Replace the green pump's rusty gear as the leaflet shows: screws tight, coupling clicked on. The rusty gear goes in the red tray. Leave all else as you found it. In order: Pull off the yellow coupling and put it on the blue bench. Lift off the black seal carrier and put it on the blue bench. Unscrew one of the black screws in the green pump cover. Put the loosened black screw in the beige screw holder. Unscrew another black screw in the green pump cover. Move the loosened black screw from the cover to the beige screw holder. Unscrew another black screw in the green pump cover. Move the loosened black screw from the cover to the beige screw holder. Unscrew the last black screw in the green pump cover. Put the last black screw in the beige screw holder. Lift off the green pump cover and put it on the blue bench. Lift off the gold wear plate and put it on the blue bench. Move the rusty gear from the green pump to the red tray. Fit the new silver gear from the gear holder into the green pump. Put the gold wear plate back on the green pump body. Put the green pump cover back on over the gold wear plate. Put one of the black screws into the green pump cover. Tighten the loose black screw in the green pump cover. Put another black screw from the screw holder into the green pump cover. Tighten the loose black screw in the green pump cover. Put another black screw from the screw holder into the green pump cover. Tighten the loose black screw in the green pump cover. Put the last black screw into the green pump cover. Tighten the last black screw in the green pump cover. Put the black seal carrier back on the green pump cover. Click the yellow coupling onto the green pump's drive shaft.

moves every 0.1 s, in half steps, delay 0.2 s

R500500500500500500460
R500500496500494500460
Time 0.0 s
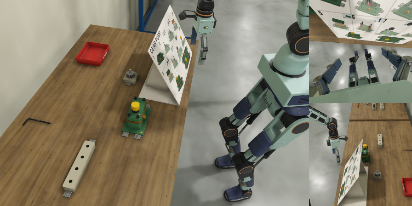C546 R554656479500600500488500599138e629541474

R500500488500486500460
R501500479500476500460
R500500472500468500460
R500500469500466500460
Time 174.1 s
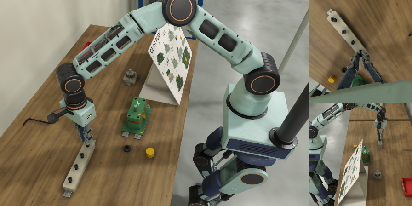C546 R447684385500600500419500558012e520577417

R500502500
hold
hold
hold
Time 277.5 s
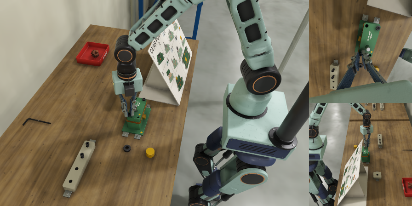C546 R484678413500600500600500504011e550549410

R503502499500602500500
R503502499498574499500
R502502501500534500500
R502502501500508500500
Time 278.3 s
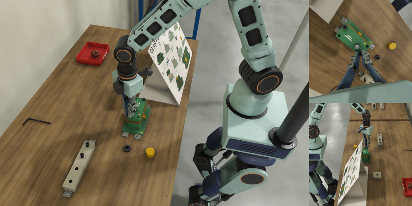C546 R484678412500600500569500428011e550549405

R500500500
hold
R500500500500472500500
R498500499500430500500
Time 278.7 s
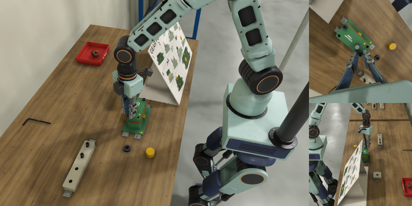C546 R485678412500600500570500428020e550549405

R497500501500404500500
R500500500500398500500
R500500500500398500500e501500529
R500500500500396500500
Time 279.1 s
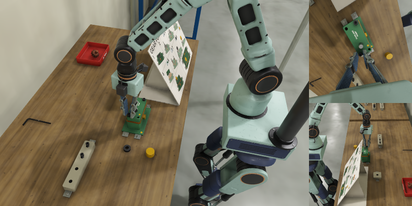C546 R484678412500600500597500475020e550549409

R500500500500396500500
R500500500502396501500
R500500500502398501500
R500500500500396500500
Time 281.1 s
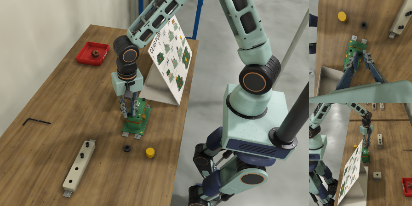C546 R485678412500600500422500438020e549555439

R500500500500424500500
R500500500500468500500
hold
hold
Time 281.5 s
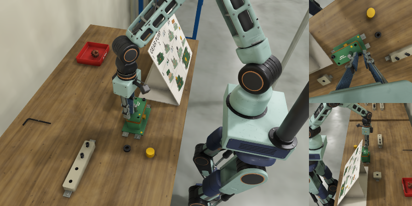C546 R484678413500600500465500406020e548558445

R500500500500500500480
hold
hold
hold
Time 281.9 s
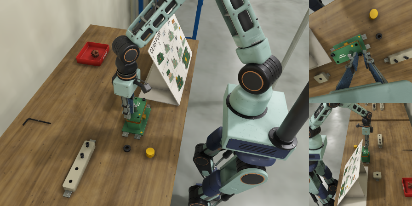C546 R484678413500600500465500406012e548558445

hold
hold
hold
R498500499499528502500
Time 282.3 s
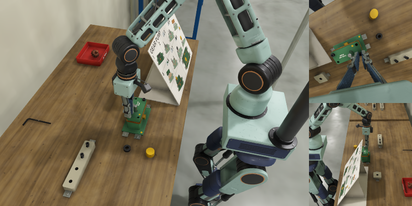C546 R484678413500600500465500406011e548558445

R500500500499570502500
R500500500500596500500
R500500500500604500500
R500500500500604500500
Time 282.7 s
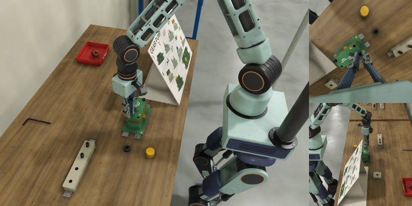C546 R484678413500600500428500431011e549555440

R500500500498602499500
R500500500498604499500e501492475
R500500500500604500500
R500502500500604500500
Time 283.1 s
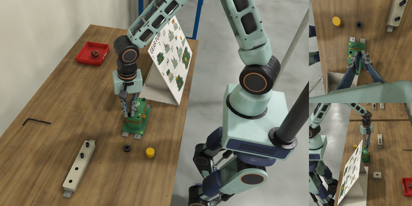C546 R484678412500600500401500513011e549552433

R500502500498604499500
R502502501498602499500
R502502501498604499500
R502502501500602500500
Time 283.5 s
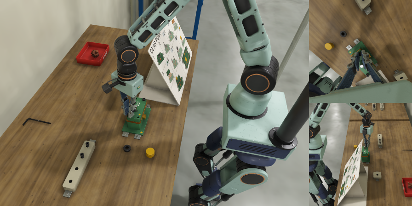C546 R484678412499600500432500573011e550551426

R502502501499602497500
R502502501498604499500
R503502499500604500500
R503502499500604500500
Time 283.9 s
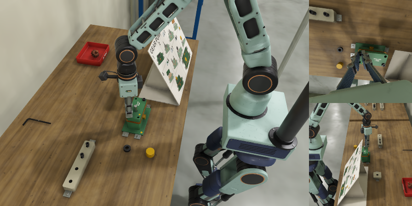C546 R484678412500600500504500600011e550550420

R503502499498602499500
R503502499498602499500
R503502499498604499500
R503502499498602499500
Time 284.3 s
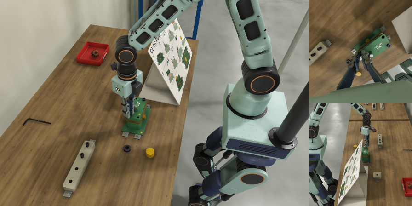C546 R484678412500600500575500567011e550549414

R503502499498604499500e498500485
R503502499500602500500
R503502499500602500500
R502502501498604499500
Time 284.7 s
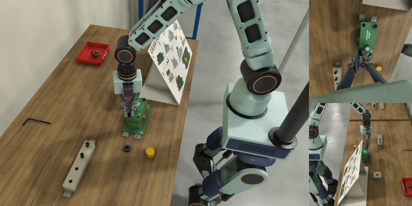C546 R484678412499600500600501494011e550549410

R502502501498602499500
R502502501500576500500
R502502501500534500500
hold
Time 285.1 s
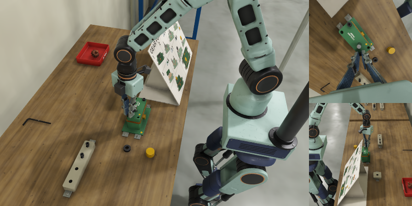C546 R484678412499600500570500429011e550549405

hold
R500502500501500498510
R500502500501500498508
R500502500500498500500
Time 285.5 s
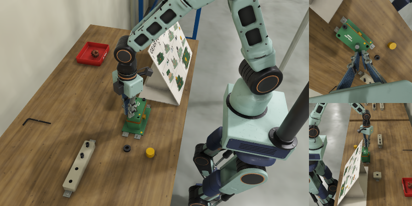C546 R484678412500600500569500428016e549549405

hold
R500498500500490500500
R500500500500452500500
R500500500500414500500
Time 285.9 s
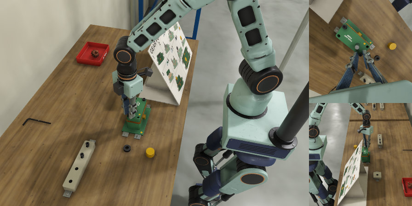C546 R484678412500600500575500434019e549549405

R500500500500398500500
R498500499500396500500
R498500499500398500500
R500500500500396500500
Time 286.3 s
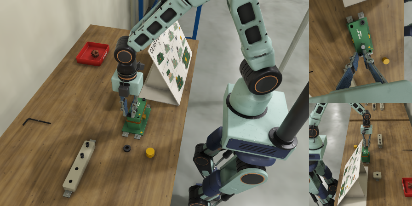C546 R484679412500600500600500505019e549549409

R500500500500398500500
R500500500500398500500
R500500500500396500500
R500500500500396500500
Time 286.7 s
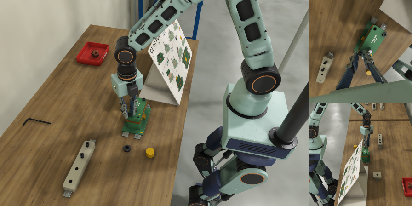C546 R484678412500600500574500567019e549549414

R500500500500396500500e500504531
R500500500502396501500
R500500500502396501500
R500500500500398500500
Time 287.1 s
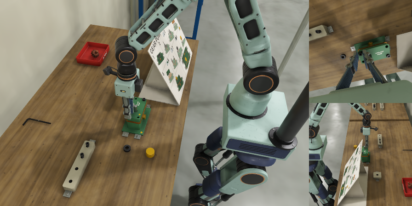C546 R484679412500600500494500600019e550550420

R500500500500398500500
R500500500500398500500
R500500500500396500500
R498500499500396500500
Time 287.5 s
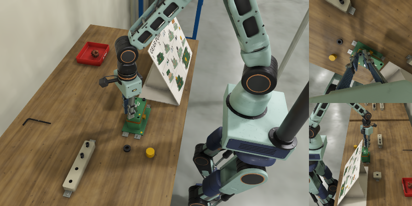C546 R485679412500600500432500573019e550551426

R500500500502396501500
R500500500502396501500
R500500500500396500500e496512537
R500500500500396500500
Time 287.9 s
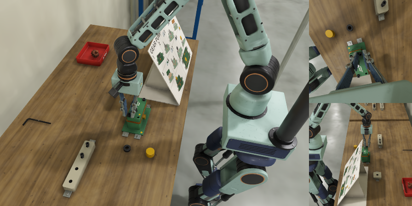C546 R484679412500600500400500493019e549552432

R500500500502398501500
R500500500502398501500
R500500500500398500500
R500500500500406500500
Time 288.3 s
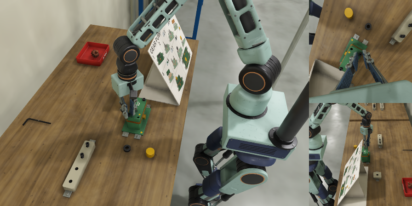C546 R484678412500600500435500424019e549555440

R500500500500446500500
R498500499500484500500
hold
hold
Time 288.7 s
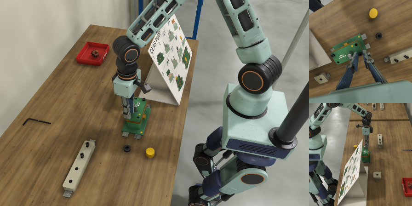C546 R484678412500600500465500406019e548558445

R503500499500500500481
hold
R500500500
hold
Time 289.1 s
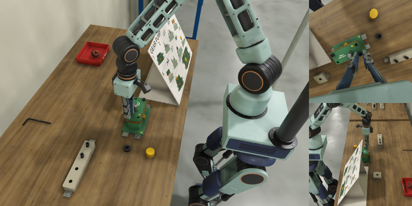C546 R485679413500600500465500406012e548557445

hold
hold
R498500499500510500500
R498500499500548500500
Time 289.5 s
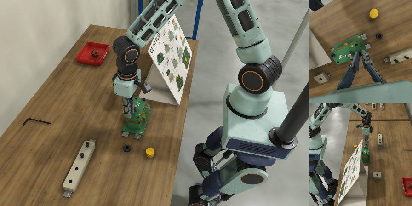C546 R485679413500600500465500406011e548557445

R498500499500584500500e501488475
R498500499500600500500
R498500499498602499500
R500500500498602499500
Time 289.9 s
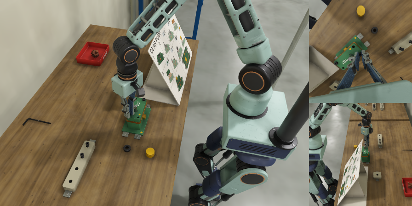C546 R484679412500600500422500438011e548555440

R500500500500600500500
R500500500500602500500
R500500500500602500500
R500500500500600500500
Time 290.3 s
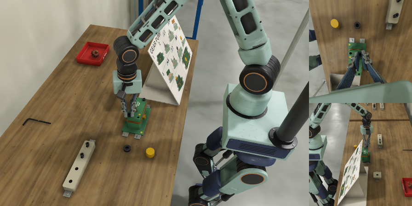C546 R484679412500600500401500511011e549552432

R502500501500602500500
R502500501500602500500
R502500501498602499500
R502500501498600499500
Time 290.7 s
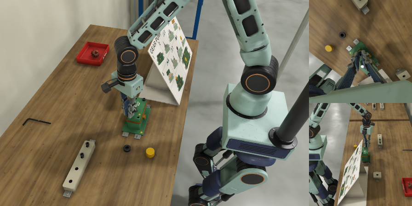C546 R484678412500600500444500583011e549551425

R502502501500600500500
R503502499500600500500
R503502499498602499500
R503502499498602499500
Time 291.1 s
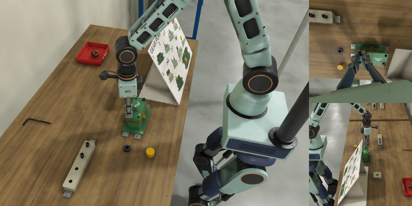C546 R484678412500600500508500600011e549550419

R503502499498600499500
R503502499498602499500
R503502499498600499500e499500486
R503502499500600500500
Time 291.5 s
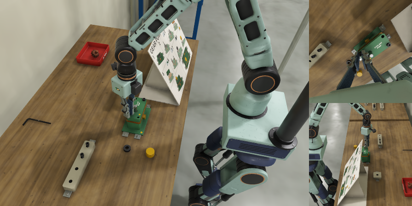C546 R484678413500600500576500565011e549549414

R503502499500602500500
R503502499498602499500
R501502498498594499500
R501502498500576500500
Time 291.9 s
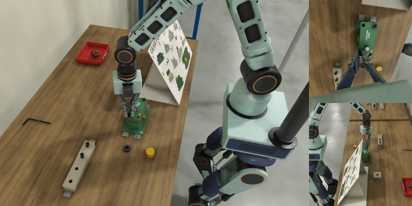C546 R484678413500600500600500493011e549549410

R501502498500556500500
R500502500500548500500
R500502500500542500500
R500502500500524500500
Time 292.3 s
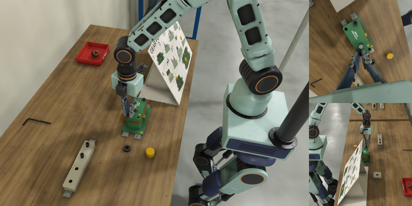C546 R484678412500600500582500443011e549549406

hold
hold
R500502500500500500510
R500502500500500500509
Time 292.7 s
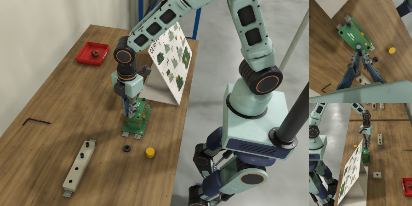C546 R484678412500600500578500438011e549550405

hold
hold
R500498500500488500500
R500498500500452500500
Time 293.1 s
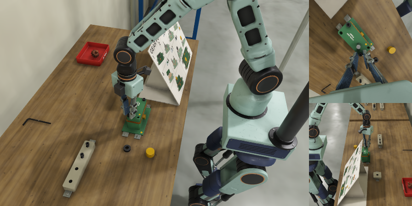C546 R484679412500600500579500439020e549550405

R500500500500416500500
R500500500500400500500
R500500500500400500500
R500500500500400500500
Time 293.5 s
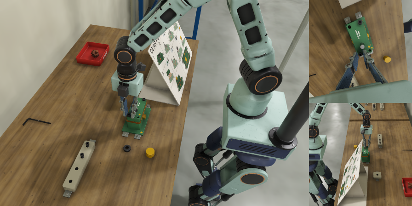C546 R484679412500600500599500487020e549549409

R500500500500400500500
R500498500500400500500
R500498500500400500500
R498500499500398500500
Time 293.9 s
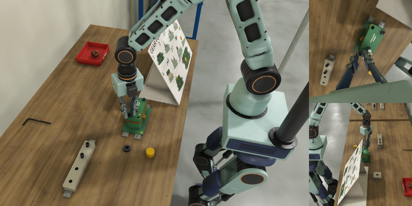C546 R484679412500600500580500560020e549549414

R500502500500398500500e499504529
R500500500500400500500
R500500500502400501500
R498500499502400501500
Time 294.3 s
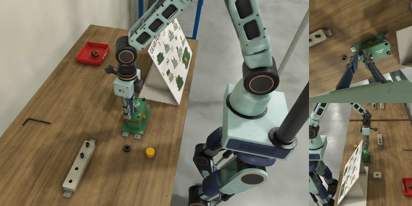C546 R484678412500600500506500600020e549550420

R500500500500398500500
R500500500500398500500
R500500500500400500500
R500500500500398500500
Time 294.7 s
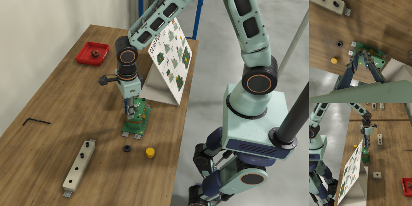C546 R484679412500600500434500575020e549551425

R500500500500400500500
R500500500502398501500
R500500500502398501500e497510536
R500500500500400500500
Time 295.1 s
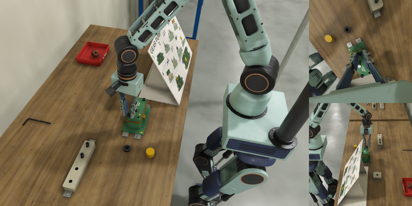C546 R484679412500600500401500517020e549552431

R500500500500400500500
R500500500502398501500
R500500500502398501500
R500500500500402500500
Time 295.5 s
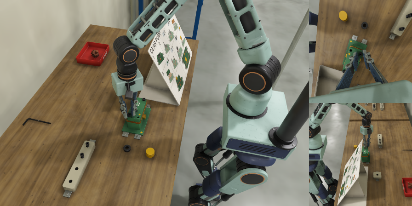C546 R484678412500600500418500443020e549555439

R498500499500410500500
R500500500500446500500
hold
hold
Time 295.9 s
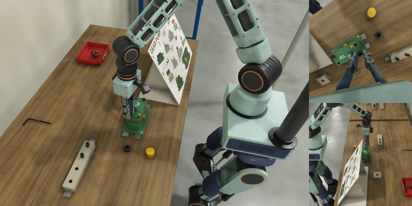C546 R484678412500600500466500406020e548558445

hold
R500500500500500500480
hold
hold
hold
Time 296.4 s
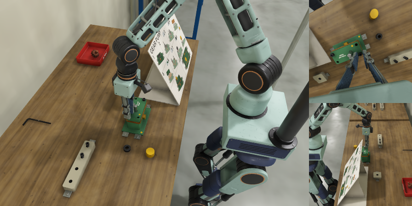C546 R484679413500600500466500406013e548558445

hold
hold
R498500499500504500500
R498500499500522500500
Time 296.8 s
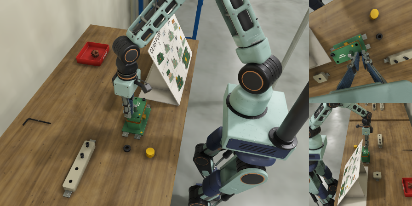C546 R485679413500600500466500406011e548558445

R498500499500540500500
R498500499500548500500
R498500499500548500500
R498500499500548500500
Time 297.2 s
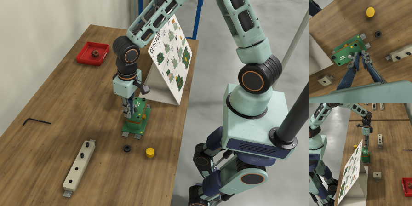C546 R484679413500600500444500417011e548556443

R498500499500546500500
R500500500500488500500
hold
hold
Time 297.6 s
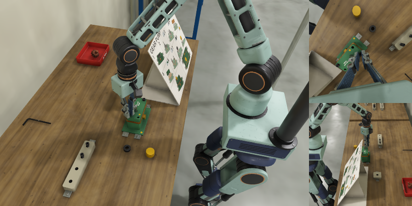C546 R484679412500600500426500433011e548555440

hold
hold
R500500500500498500510
hold
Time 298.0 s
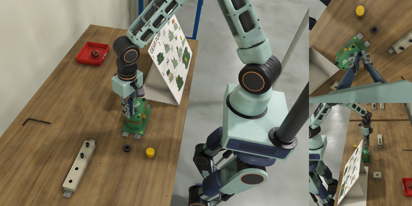C546 R484679413500600500434500425011e548556441

hold
hold
R500492500
R500464500
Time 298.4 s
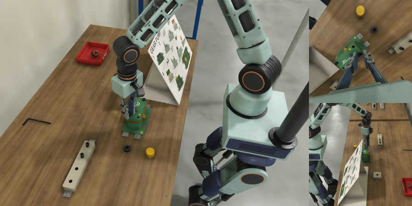C546 R484678412500600500435500424021e548556441

R495444497500506500500
R483454482500520500500
R469474470500532500500
R461488460501538498500
